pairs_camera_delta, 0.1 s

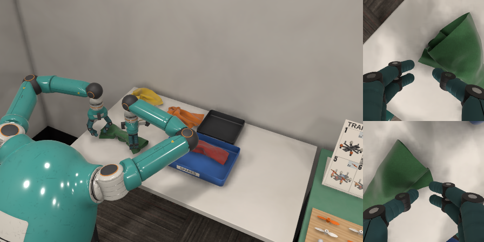R -225 106 1610, -5 77 63, 25 62 -74, 15, tips 0 -16 144, 12 16 146, -12 16 146. L -388 49 1666, -4 77 64, 93 -20 30, 27, tips 0 22 145, 12 -22 147, -12 -22 146. Base. Camera 1163, 5 -77 -64

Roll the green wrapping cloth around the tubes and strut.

R: position x=+0 y=+2 z=+1 rotation rx=+0.2 ry=-4.0 rz=-3.3 grip=+6 thumb thumb_x=+0 thumb_y=-4 thumb_z=+1 index index_x=+0 index_y=+2 index_z=+1 middle middle_x=+0 middle_y=+2 middle_z=+1 | L: position x=+2 y=+0 z=+3 rotation rx=-0.3 ry=+5.8 rz=+4.7 thumb thumb_x=+0 thumb_y=+0 thumb_z=+0 index index_x=+0 index_y=+0 index_z=+0 middle middle_x=+0 middle_y=+0 middle_z=+1 | base forward=+0 left=+0 turn_left=+0.0
